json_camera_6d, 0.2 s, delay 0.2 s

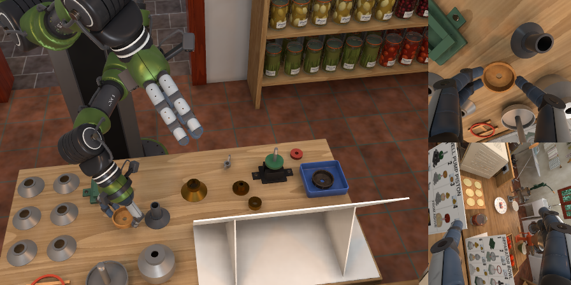R -36 -18 667, 55 83 1, -1 3 -100, 126, tips 0 -75 146, 12 74 147, -12 74 147. L -222 181 1070, 1 67 74, 84 40 -37, 52, tips 0 35 145, 12 -34 147, -12 -34 147. Camera 968, -1 -67 -74
{"right": {"position": [-0.036, -0.018, 0.667], "rotation": [0.832, -0.554, -0.024, -0.012, 0.026, -1.000], "gripper": 0.126, "thumb": [0.000, -0.075, 0.146], "index": [0.012, 0.074, 0.147], "middle": [-0.012, 0.074, 0.147]}, "left": {"position": [-0.222, 0.181, 1.070], "rotation": [0.545, -0.627, 0.556, 0.838, 0.401, -0.370], "gripper": 0.052, "thumb": [0.000, 0.035, 0.145], "index": [0.012, -0.034, 0.147], "middle": [-0.012, -0.034, 0.147]}}

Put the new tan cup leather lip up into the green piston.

{"right": {"position": [-0.036, -0.018, 0.667], "rotation": [0.832, -0.554, -0.024, -0.012, 0.026, -1.000], "gripper": 0.126, "thumb": [0.000, -0.075, 0.146], "index": [0.012, 0.074, 0.147], "middle": [-0.012, 0.074, 0.147]}, "left": {"position": [-0.196, 0.117, 1.016], "rotation": [0.527, -0.641, 0.558, 0.849, 0.390, -0.355], "gripper": 0.037, "thumb": [0.000, 0.026, 0.144], "index": [0.012, -0.027, 0.146], "middle": [-0.012, -0.027, 0.146]}}
